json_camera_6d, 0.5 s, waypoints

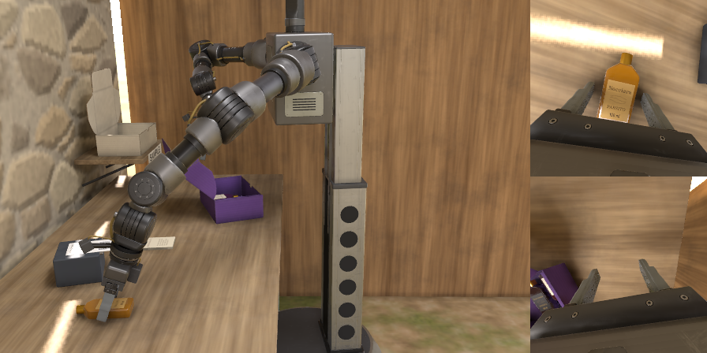R -247 -86 2039, -19 95 24, -17 -28 95, 70. L -353 287 1165, -35 90 25, -5 -28 96, 83. Base. Camera 617, -2 -96 -28
{"right": {"position": [-0.247, -0.086, 2.039], "rotation": [-0.967, -0.134, -0.217, -0.174, -0.276, 0.945], "gripper": 0.070}, "left": {"position": [-0.353, 0.287, 1.165], "rotation": [-0.934, -0.328, -0.143, -0.048, -0.282, 0.958], "gripper": 0.083}, "base": [0.000, 0.000, 0.000]}

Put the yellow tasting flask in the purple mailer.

{"right": {"position": [-0.247, -0.086, 2.039], "rotation": [-0.967, -0.135, -0.217, -0.174, -0.276, 0.945], "gripper": 0.070}, "left": {"position": [-0.353, 0.287, 1.165], "rotation": [-0.934, -0.328, -0.143, -0.048, -0.281, 0.958], "gripper": 0.075}, "base": [0.000, 0.000, 0.000]}
